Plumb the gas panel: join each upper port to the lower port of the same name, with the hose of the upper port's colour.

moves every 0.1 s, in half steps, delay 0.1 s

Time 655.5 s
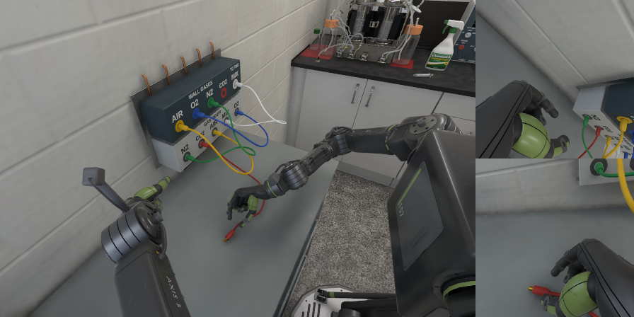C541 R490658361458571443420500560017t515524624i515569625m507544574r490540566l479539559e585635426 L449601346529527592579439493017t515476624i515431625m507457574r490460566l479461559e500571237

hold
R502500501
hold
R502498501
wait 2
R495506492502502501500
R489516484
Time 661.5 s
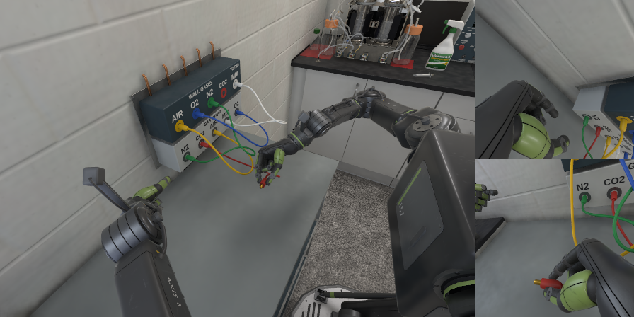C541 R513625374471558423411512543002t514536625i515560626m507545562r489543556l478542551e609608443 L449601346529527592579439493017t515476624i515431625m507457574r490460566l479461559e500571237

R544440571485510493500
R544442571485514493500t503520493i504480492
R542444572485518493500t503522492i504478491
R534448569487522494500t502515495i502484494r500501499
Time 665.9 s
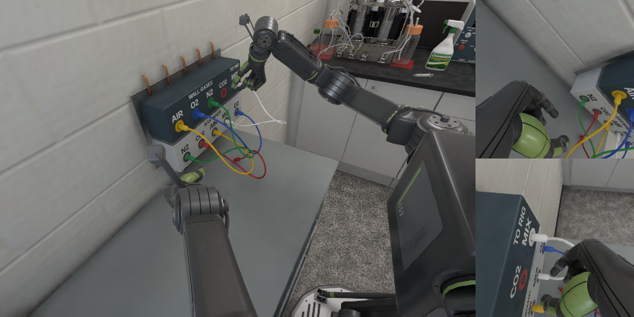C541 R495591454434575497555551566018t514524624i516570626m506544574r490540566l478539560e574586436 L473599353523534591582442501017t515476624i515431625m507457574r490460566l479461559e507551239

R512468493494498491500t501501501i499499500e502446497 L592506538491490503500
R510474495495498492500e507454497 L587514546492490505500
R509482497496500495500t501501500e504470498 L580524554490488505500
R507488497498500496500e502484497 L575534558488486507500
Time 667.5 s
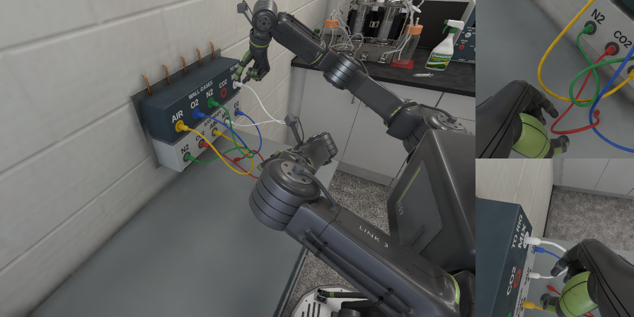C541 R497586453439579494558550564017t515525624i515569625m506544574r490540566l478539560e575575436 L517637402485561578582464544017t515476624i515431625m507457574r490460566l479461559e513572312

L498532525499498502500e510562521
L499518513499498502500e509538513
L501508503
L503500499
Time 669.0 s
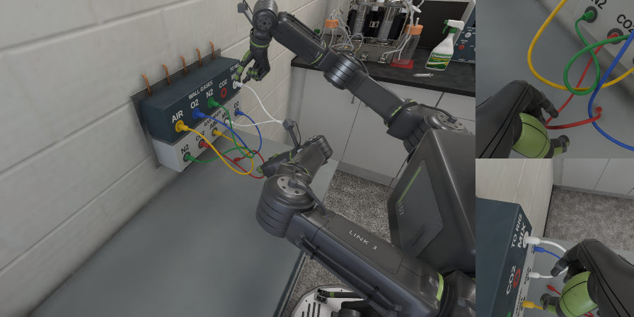C541 R497585452439579493558550564017t515525624i515569625m506544574r490540566l478539560e575575436 L516644407483563576582466546017t515476624i515431625m507457574r490460566l479461559e515586318

R500498496 L496504514e507534507
L494506520e511540512
L494506525e514542511
L495506523e516536513
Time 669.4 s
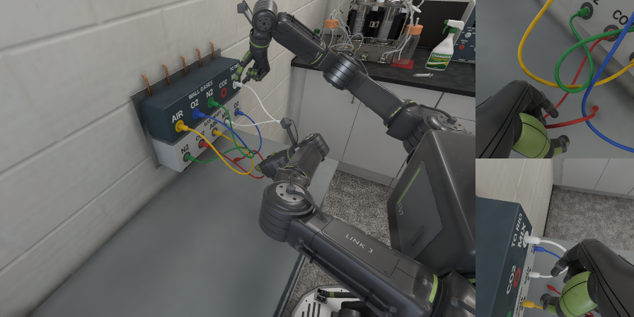C541 R497586452439579493558550564017t515525624i515569625m506544574r490540566l478539560e575575436 L515645412483563576582466546017t515476624i515431625m507457574r490460566l479461559e516594319

L496504517e513528509
L499504509e510524507
L499498502
hold
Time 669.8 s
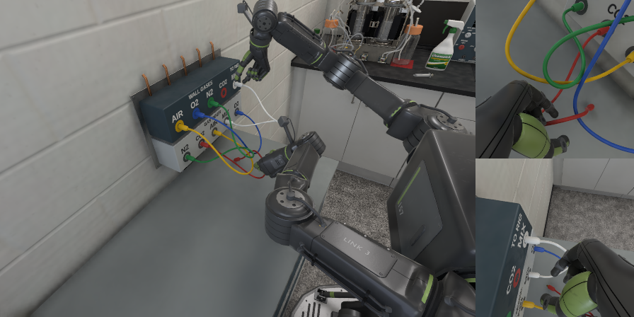C541 R497586452439579493558550564017t515525624i515569625m506544574r490540566l478539560e575575436 L514646415483563576582466546017t515476624i515431625m507457574r490460566l479461559e518598321

hold
L500500500t500496500i500504500
L501502503e508516505
L502502501t500496500i500504500
L501500498t500496500i500504500
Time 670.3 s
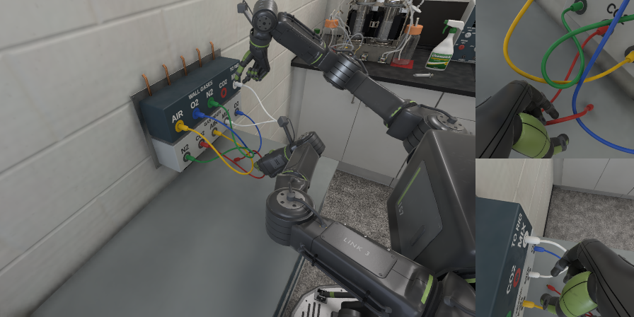C541 R497586452439579493558550564017t515525624i515569625m506544574r490540566l478539560e575575436 L514647416483563576582466546013t515473624i515433625m507457574r490460566l479461559e519599321

Li500504500
Lt499496500i500504500
Lt499496500i500504500
Lt500496500i501504500
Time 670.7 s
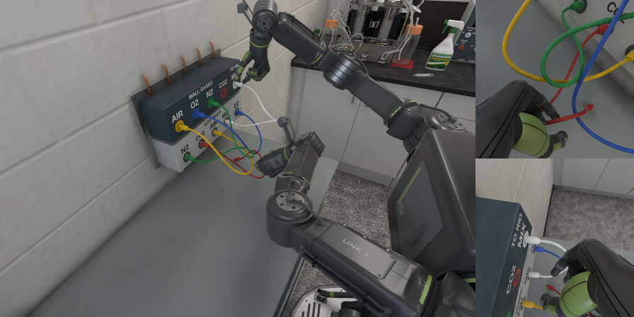C541 R497586452439579493558550564017t515525624i515569625m506544574r490540566l478539560e575575436 L514647416483563576582466546006t515469624i515438625m507457574r490460566l479461559e519600321

L502492497t500496500i500505500
L503484495504502498500t500496500i500504500e496510495
L504472493507502497500t500496500i500505500
L505464492508502495500t500496500i501505500
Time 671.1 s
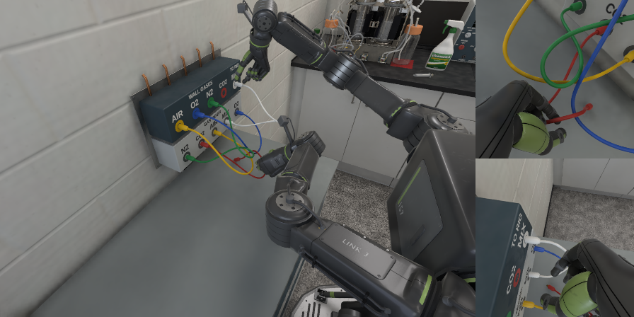C541 R497586452439579493558550564017t515525624i515569625m506544574r490540566l478539560e575575436 L514645416484562577582465545000t515464624i516443626m507457574r490460566l479461559e518601320

L507454493509504494500t500496500i501505500
L510448492512506493500t500496500i501505499e481474485
L512446493513506491500t500495500i501506498e480474483
L514448493514508490500t500494500
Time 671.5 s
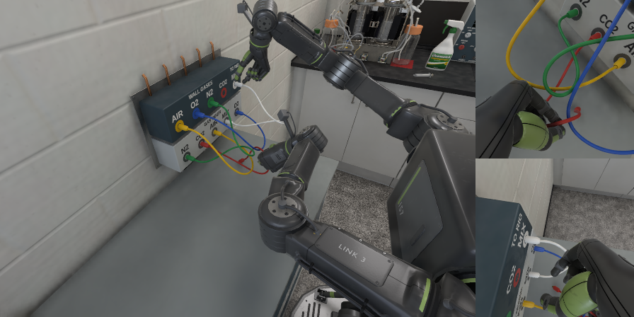C541 R497586452439579493558550564017t515525624i515569625m506544574r490540566l478539560e575575436 L516635415490556582581458540000t515460625i517448626m507457574r490460566l479461559e513596316

L516450494514510490500
L516450494514510490500i500501500e483476482
L518448495515510488500t501491496i501509497m500500499r500500499l500500499e483462482
L517448496515510488500t502481493i503519492m500500497r500500497l501500497e486460481
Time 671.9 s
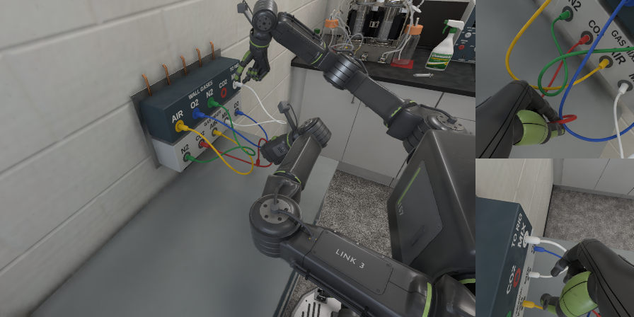C541 R497586452439579493558550564017t515525624i515569625m506544574r490540566l478539560e575575436 L519626414498550587580449531000t515458626i517447626m507457574r490460566l479461559e510593312

L517450496513510487500t502476490i504524489e488462482
L517450496513510487500t502476491m500500497r500500497l501499497e489458481
L516450498515510488500m500500497r500500497l501499497e490462482
L516452498515510488500m500500497e492468483
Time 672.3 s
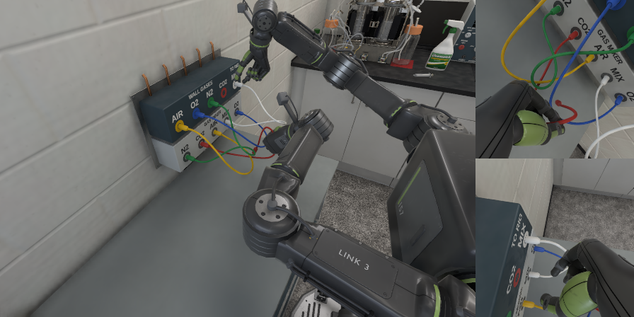C541 R497585452439579493558550564017t515525624i515569625m506544574r490540566l478539560e575575436 L523615414509540591576439520000t515457625i518448626m507457571r490460563l479461556e507584308

L514454500513510487500m500500497r500500497l500500498e492476483
L513462501509508489500m500500497l500500498e496478488
L510472499507506493500m500500497r500499497e500476493
L506482499505504496500m500500497l500499498e500482496
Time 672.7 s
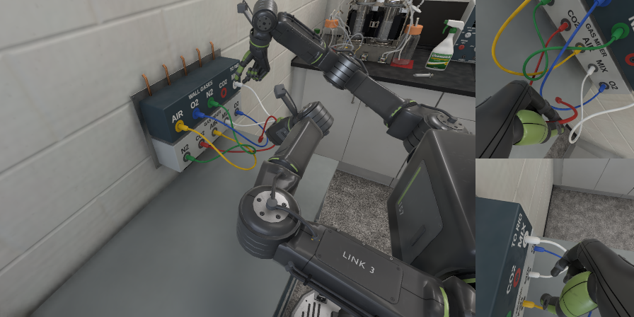C541 R497586452439579493558550564017t515525624i515569625m506544574r490540566l478539560e575575436 L526605415519530594571430508000t515457625i518447626m507457566r490460559l479460553e505576304

Lm500499498r500499498e501492498
L502496497m500499498r500499498
Ll500499499
Lm500499499r500499499
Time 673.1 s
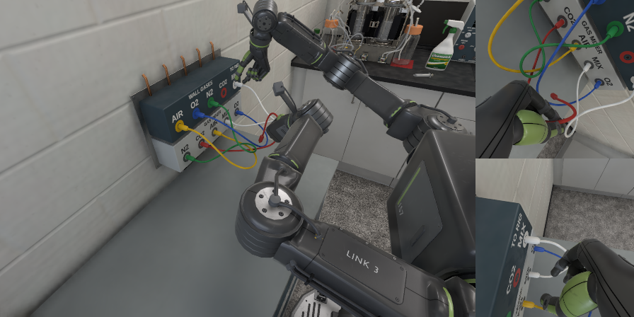C541 R497586452439579493558550564017t515525624i515569625m506544574r490540566l478539560e575575436 L527604415520528594570429506000t515457625i518447626m507456564r490459557l478459551e505575303

Lr499498499
hold
hold
hold
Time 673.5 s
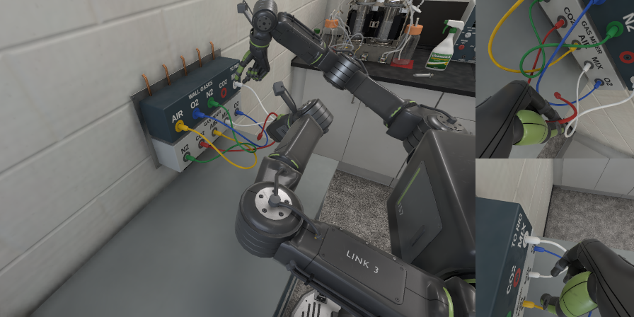C541 R497586452439579493558550564017t515525624i515569625m506544574r490540566l478539560e575575436 L527604415520528594571429506000t515457625i518447626m507455563r490457556l478458551e505575303

hold
hold
hold
hold
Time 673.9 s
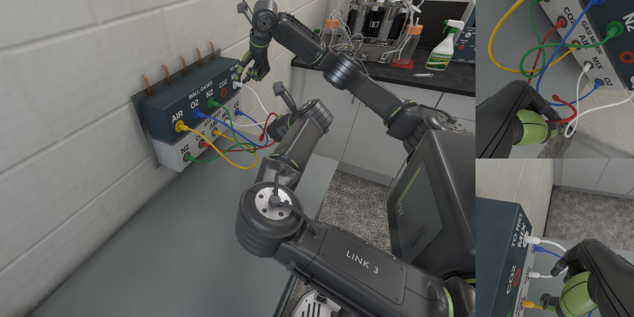C541 R497586452439579493558550564017t515525624i515569625m506544574r490540566l478539560e575575436 L527604415520528594571429506000t515457625i518447626m507455563r489457556l478458551e505575303

hold
hold
hold
hold
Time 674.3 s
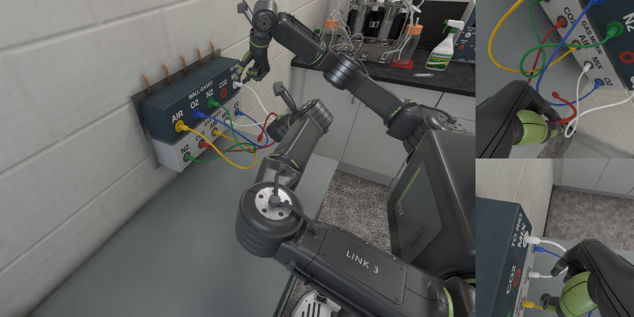C541 R497586452439579493558550564017t515525624i515569625m506544574r490540566l478539560e575575436 L527604415520528594571429506000t515457625i518447626m507455563r489457556l478458551e505575303

hold
hold
hold
hold
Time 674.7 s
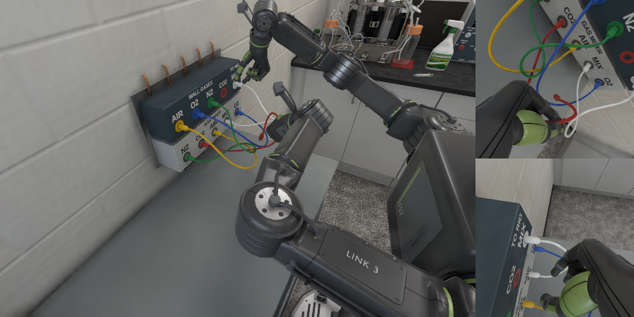C541 R497586452439579493558550564017t515525624i515569625m506544574r490540566l478539560e575575436 L527604415520528594571429506000t515457625i518447626m507455563r489457556l478458551e505575303

hold
hold
hold
hold
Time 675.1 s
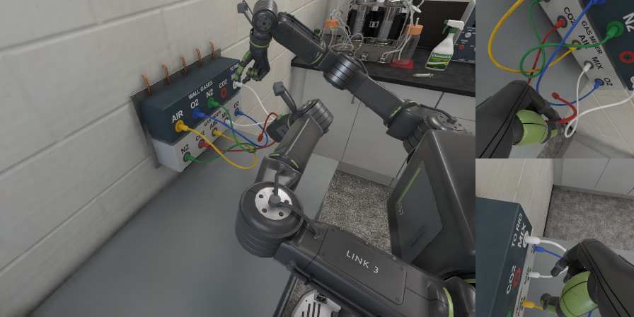C541 R497586452439579493558550564017t515525624i515569625m506544574r490540566l478539560e575575436 L527604415520528594571429506000t515457625i518447626m507455563r489457556l478458551e505575303

hold
hold
L502496497502498501500
L502494497505496503500
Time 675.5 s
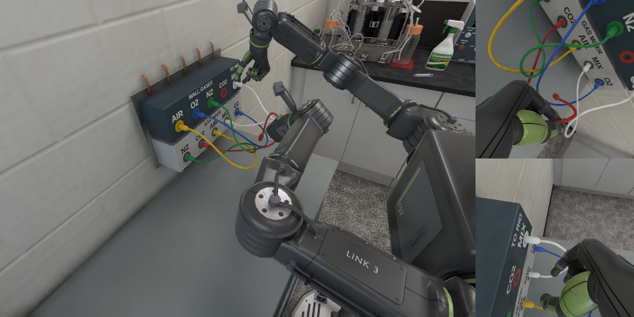C541 R497586452439579493558550564017t515525624i515569625m506544574r490540566l478539560e575575436 L527604415520528594571429506000t515457625i518447626m507455563r489457556l478458551e505575303

L503494495506494506500
L503492495508494510500
L506490494511492512500
L506490494513490513500
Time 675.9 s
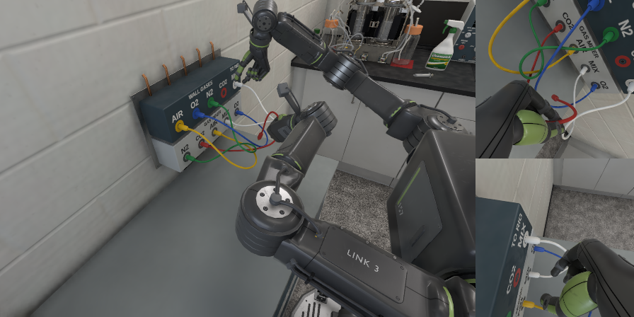C541 R497586452439579493558550564017t515525624i515569625m506544574r490540566l478539560e575575436 L527602415515524596574433505000t515457625i518447626m507455563r489457556l478458551e506575304

L506490494513488513500
L504488493513488513500
L504488493513490513500
L504490493513490513500
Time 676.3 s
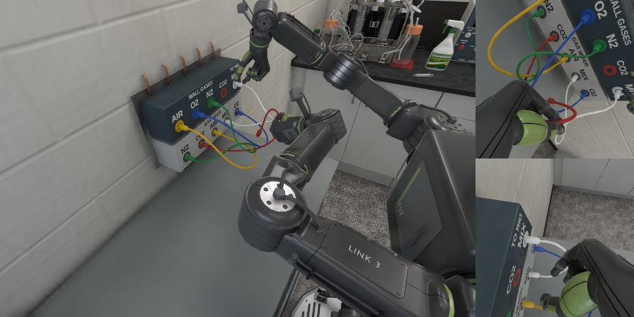C541 R497586452439579493558550564017t515525624i515569625m506544574r490540566l478539560e575575436 L527600414506517598579439506000t515456625i518447626m507455563r489457556l478458551e507574305

L506490494513488513500
L506490494513488513500
L505488496513488513500
L503490495513490513500
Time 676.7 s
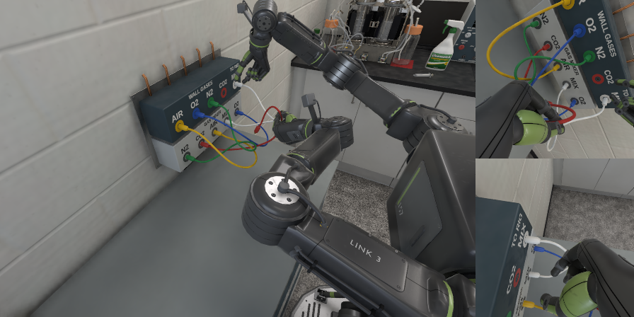C541 R497586452439579493558550564017t515525624i515569625m506544574r490540566l478539560e575575436 L527598414497507600584447507000t515457625i518447626m507455563r489457556l478458551e509575308

L503492495511490512500
L503492495510492511500e507516514
L500494496506494509500e504526512
L502496497504496505500
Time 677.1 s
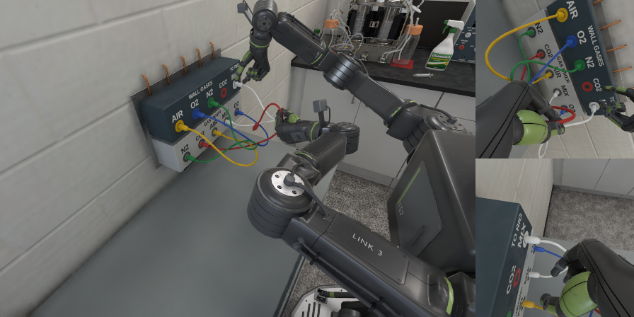C541 R497586452439579493558550564017t515525624i515569625m506544574r490540566l478539560e575575436 L527596413489498599589455509000t515457625i518447626m507455563r489457556l478458551e511578312

L502496497
hold
hold
hold
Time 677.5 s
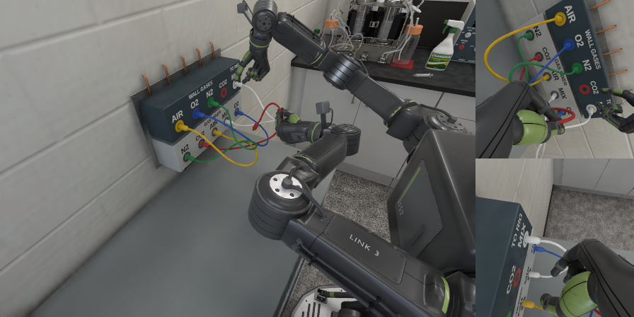C541 R497586452439579493558550564017t515525624i515569625m506544574r490540566l478539560e575575436 L527596413488497599589456509000t515457625i518447626m507455563r489457556l478458551e511578312

hold
hold
hold
hold
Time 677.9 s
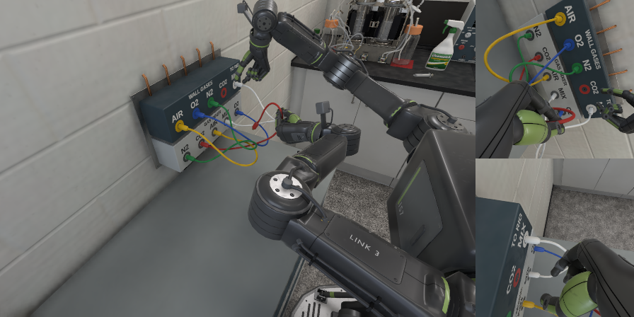C541 R497586452439579493558550564017t515525624i515569625m506544574r490540566l478539560e575575436 L527596413488497599589456509000t515457625i518447626m507455563r489457556l478458551e511578312

hold
hold
R504500493497502498500
R507504490493504496500e501488498
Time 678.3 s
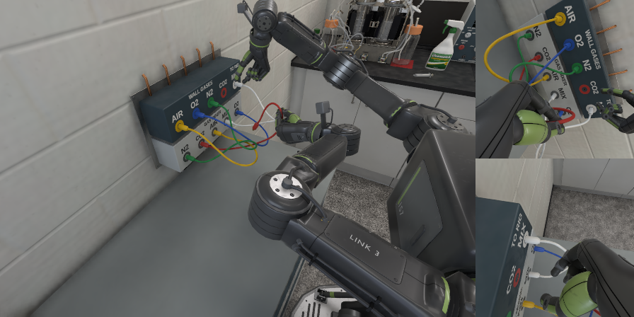C541 R497586452439579493558550564017t515525624i515569625m506544574r490540566l478539560e575575436 L527596413488497599589456509000t515457625i518447626m507455563r489457556l478458551e511578312

R511510483488506492500e510476499
R516514479483510489500e507470497
R519518474476514485500e504470493
R522524469471514482500e503470492
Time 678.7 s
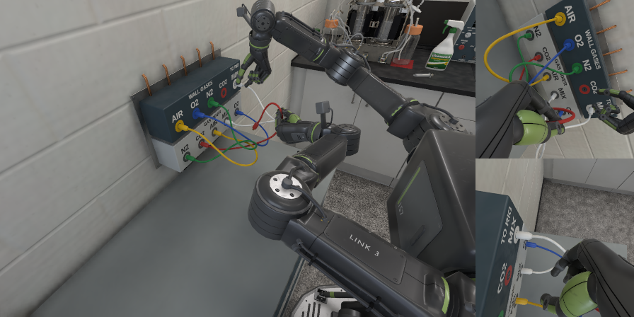C541 R499588449443582490564552556017t515525624i515569625m506544574r490540566l478539560e577571435 L527596413488497599589456509000t515457625i518447626m507455563r489457556l478458551e511578312

R522526469471516482500e503472492
R521530471471516482500e500480493
R520534473470516483500e496490495
R520536477470516483500e495500497
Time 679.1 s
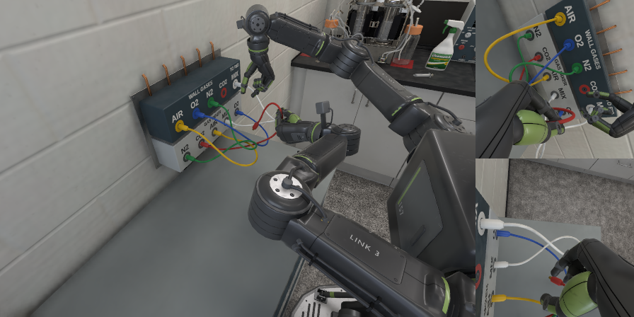C541 R504595443452585478577552537017t515525624i515569625m506544574r490540566l478539560e577565434 L527596413488497599589456509000t515457625i518447626m507455563r489457556l478458551e511578312

R519540481472516484500e497510501
R520544484472518484500e496514502
R519548486471518486500e497518505
R519546486471518486500e494520506
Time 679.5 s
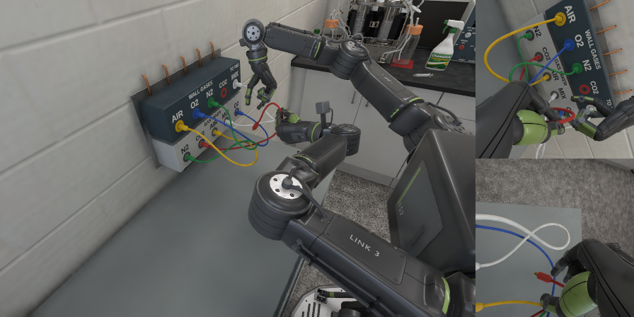C541 R508605439459584464587547512017t515525624i515569625m506544574r490540566l478539560e577567434 L527596413488497599589456509000t515457625i518447626m507455563r489457556l478458551e511578312

R516540486475516487500
R515534488479512489500
R511524490485508493500e496514502
R507512493491506496500e500506500
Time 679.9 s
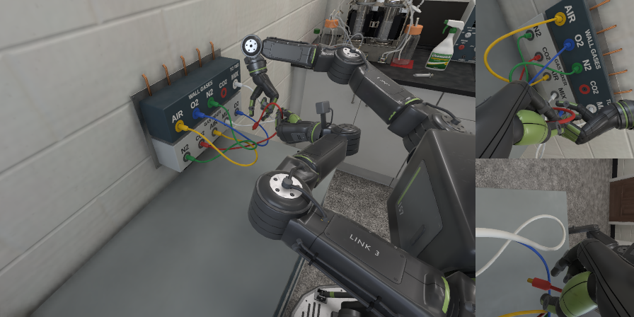C541 R512614436462580454592540495017t515525624i515569625m506544574r490540566l478539560e577571436 L527596413488497599589456509000t515457625i518447626m507455563r489457556l478458551e511578312

R505504496e498500499
R504500498
hold
hold
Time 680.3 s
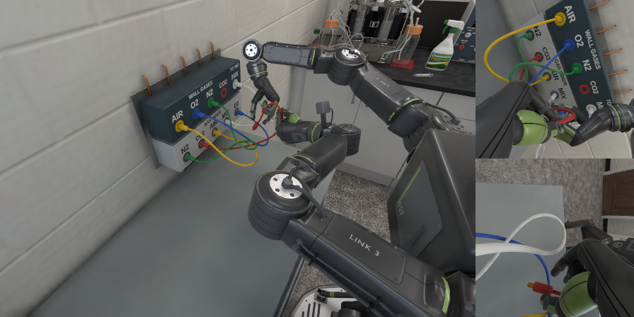C541 R512615436462579452592539492017t515525624i515569625m506544574r490540566l478539560e577571436 L527596413488497599589456509000t515457625i518447626m507455563r489457556l478458551e511578312

hold
R500500496501500498500
R498502496
R495506497503498499500e485496493
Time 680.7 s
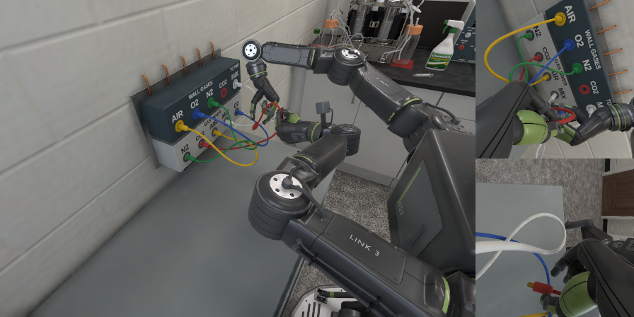C541 R512616436463580452592538492017t515525624i515569625m506544574r490540566l478539560e577571435 L527596413488497599589456509000t515457625i518447626m507455563r489457556l478458551e511578312

R493510496506496499500e485490490
R491510492e485492490
R492510490506498499500e487496491
R496506488e490494493
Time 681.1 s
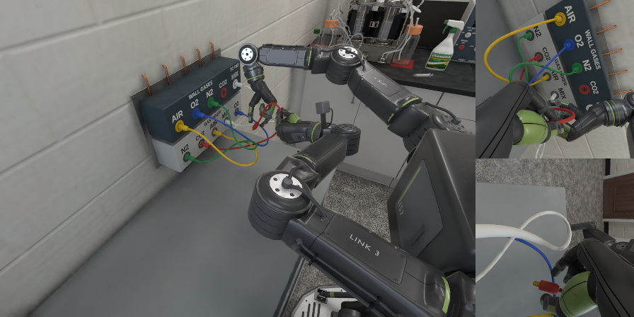C541 R510619435465582454593537495017t515525624i515569625m506544574r490540566l478539560e574569434 L527596413488497599589456509000t515457625i518447626m507455563r489457556l478458551e511578312

R499502487e493496496
R499500490e495498497
R501500491
hold
